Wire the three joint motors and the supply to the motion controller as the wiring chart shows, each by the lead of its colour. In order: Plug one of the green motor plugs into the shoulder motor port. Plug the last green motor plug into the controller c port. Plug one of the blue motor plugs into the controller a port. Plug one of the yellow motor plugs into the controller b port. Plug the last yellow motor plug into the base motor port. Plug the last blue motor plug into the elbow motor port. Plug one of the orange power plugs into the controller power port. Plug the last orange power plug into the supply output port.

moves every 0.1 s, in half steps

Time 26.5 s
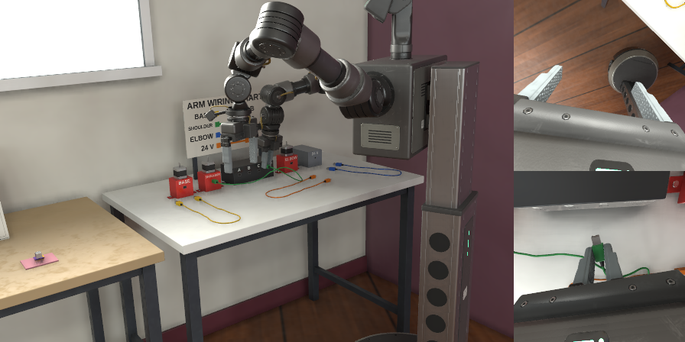C515 R506640782487598515573500568016e570554791 L490594614500600500554500584110e517502563

R483544518501534502500e479532471
R488536515501518502500e488528482
R492522510501508502500e496520491
Re498512497
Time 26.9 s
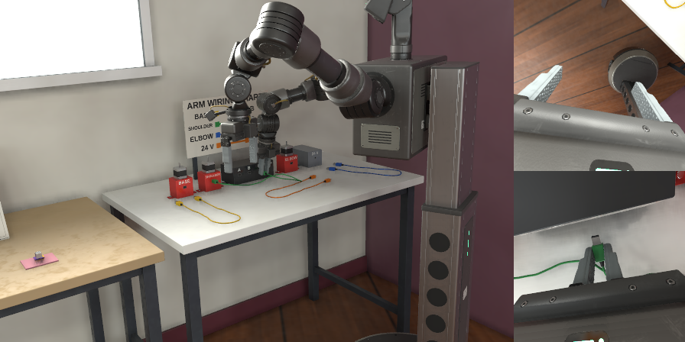C515 R503646784488598517581500558016e567560787 L490594615500600500555500584110e517502563

R498502501
R500500500500500500500
hold
R501500502
R502500506
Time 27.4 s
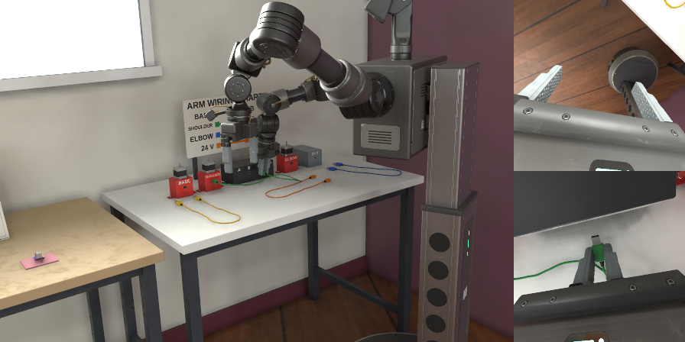C515 R503646785488598517582500558016e567561787 L490594615500600500555500584110e517502563

R503500512
R502500518
R500500522
R497500521
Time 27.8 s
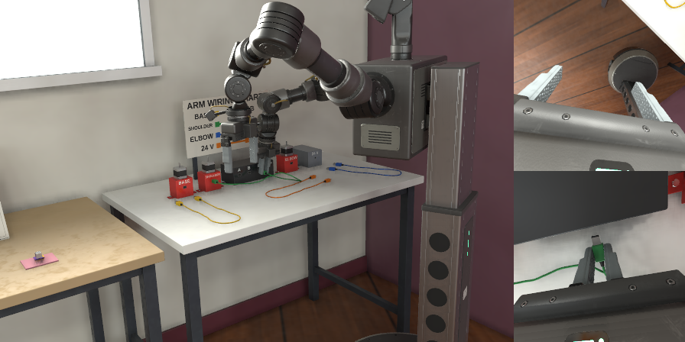C515 R503647788488598517581500558016e568561788 L490594615500600500554500584110e517502563

R492498517
R491498515
R490498514
R487500516
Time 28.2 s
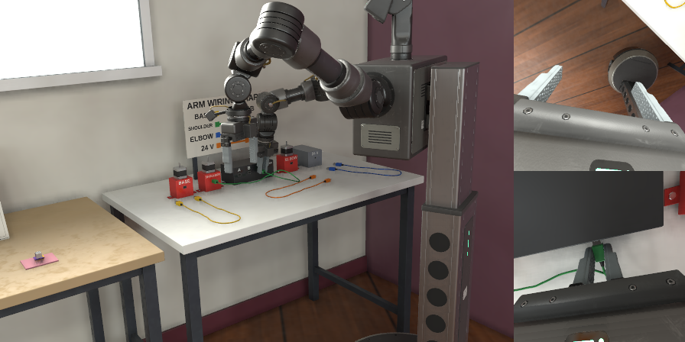C515 R502647791488598517581500558016e567561786 L490594615500600500554500584110e517502563

R484498520
R484500520
R485500521
hold
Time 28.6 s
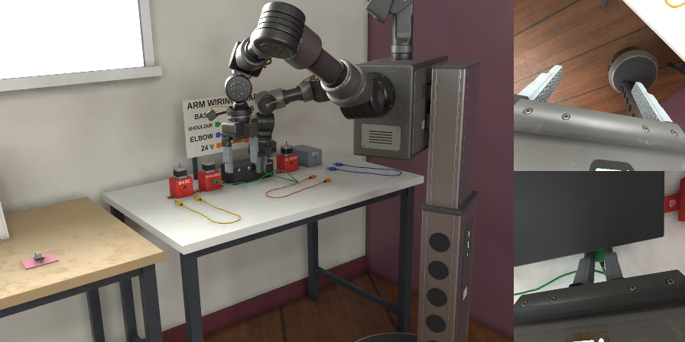C515 R500646793489598516581500558016e565561783 L491594614500600500555500584110e517502563

hold
R496500505
R502500496
R504500495
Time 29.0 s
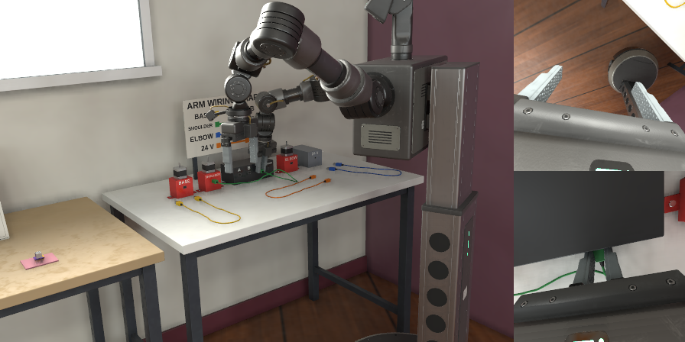C515 R500647793488598517582500558016e566561785 L490594615500600500555500584110e517502563

hold
hold
R501498497
R502500499497500499515
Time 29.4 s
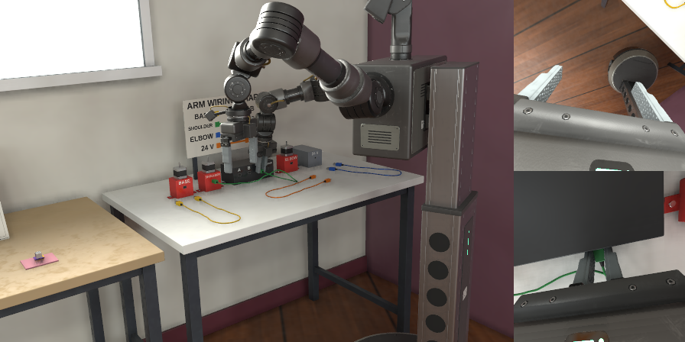C515 R500647793488598518582500558016e566561785 L490594615500600500555500584110e517502563

hold
R500500500
hold
hold
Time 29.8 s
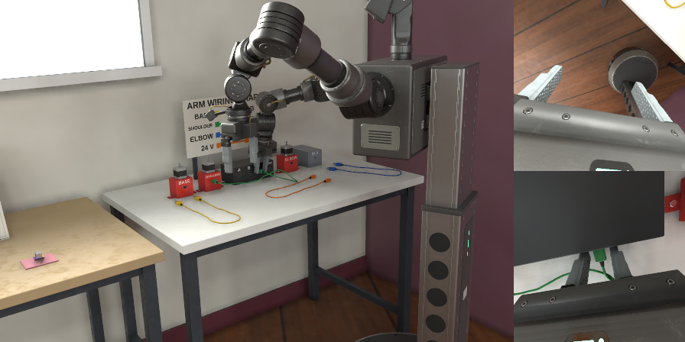C515 R500647793488598516581500558031e566561785 L490594615500600500554500584110e517502563

hold
R502498499
R504488495
R509474492
R523460492503498501500
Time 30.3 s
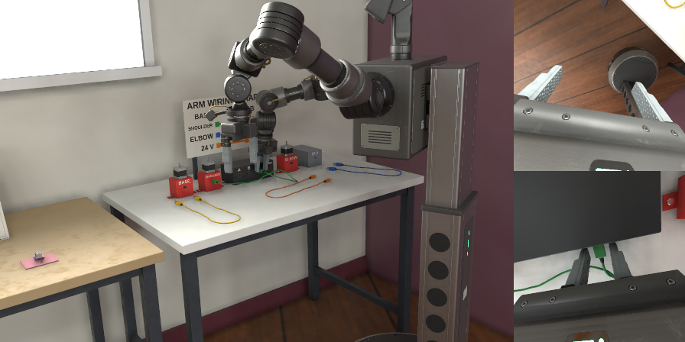C515 R501644792488598516582501558031e567560787 L490594615500600500555500584110e517502563

R540452495503494501505
R565464512504488502500e564472573
R589480530506480506500e584474588
R607494543507478507500e604480594
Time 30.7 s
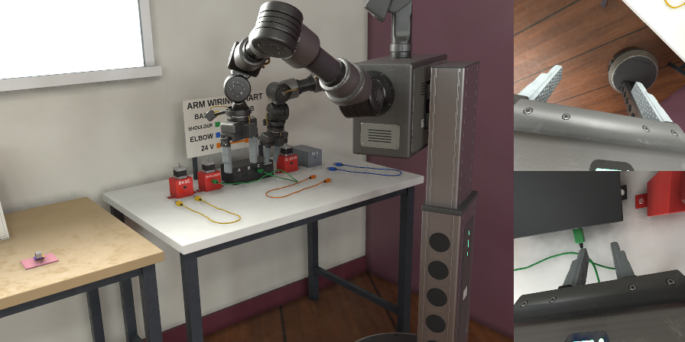C515 R514636794483597519576500565036e580554801 L490594614500600500554500584110e516502563

R616502546507480507500
R619502547507482507500
R616498546507482507500
R617500548507482507500
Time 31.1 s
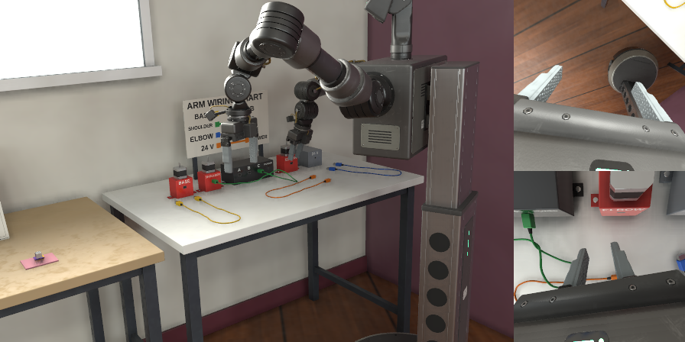C515 R539636804475594522566500575036e606553818 L490594615500600500555500584110e517502563

R614502547507480507500
R613508545505480508500e652504535
R609516543505480508500
R602530539505480508500
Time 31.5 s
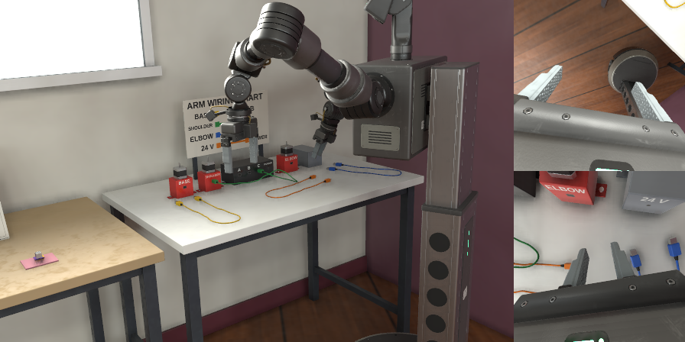C515 R563638814466591522554500584036e638555826 L490594615500600500555500584110e517503563

R590542535505480508500
R565538527503486508500
R540526517502490506500
R517514508
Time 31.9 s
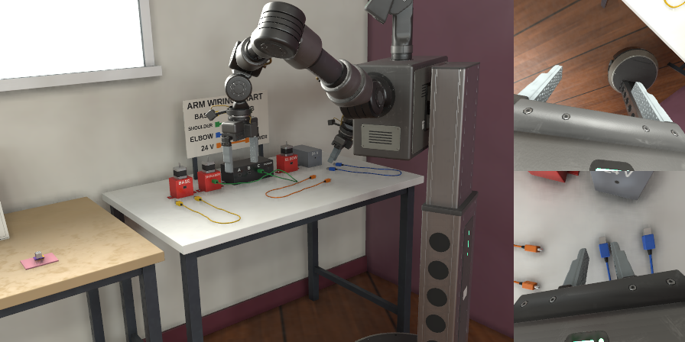C515 R577645820458589520544500590036e661559825 L490593615500600500554500584110e517502563

hold
R500500500
hold
hold
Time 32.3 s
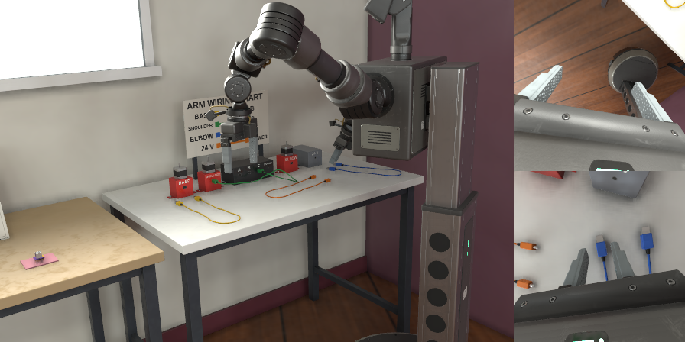C515 R578646820458588520544500590036e662560824 L490594615500600500554500584110e517502563

R498510501500502500500
R498520501500504500500
R498530501500506500500
R498534501
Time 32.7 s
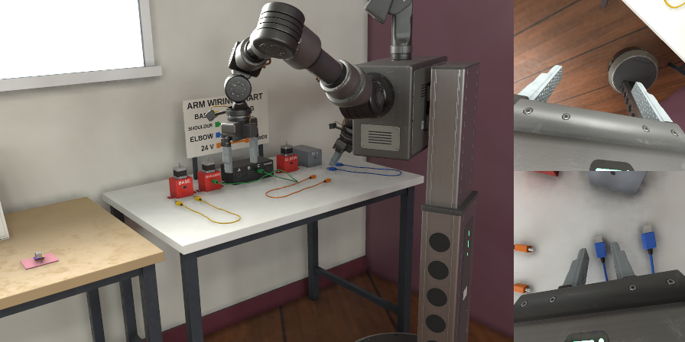C515 R578650820458588521546500589036e661561824 L490594615500600500555500584110e517502563

R498528501
R500518500
R502508499
R500502500
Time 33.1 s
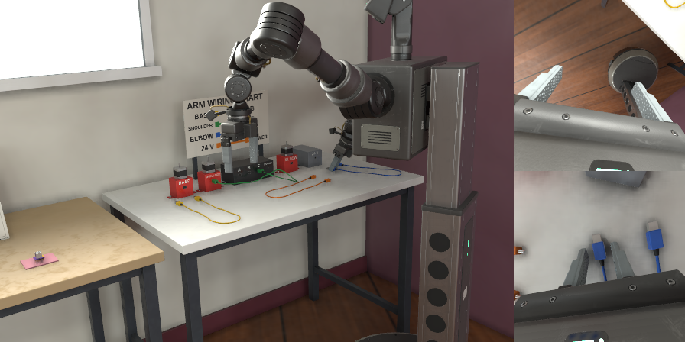C515 R578654820459588522547500588036e660564824 L490594615500600500555500584110e517502563

hold
R500500500500502500464
hold
hold
